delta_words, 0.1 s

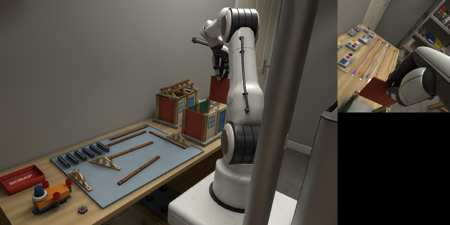R 294 315 1360, 5 100 6, 72 -8 69, 0, tips 21 57 176, 33 74 178, 9 77 177, -14 61 79, -31 59 72. Base. Camera 616, 1 36 93, 100 -4 0

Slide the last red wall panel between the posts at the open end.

R down 3t504526489i496485494m499489494r499500500l501500500
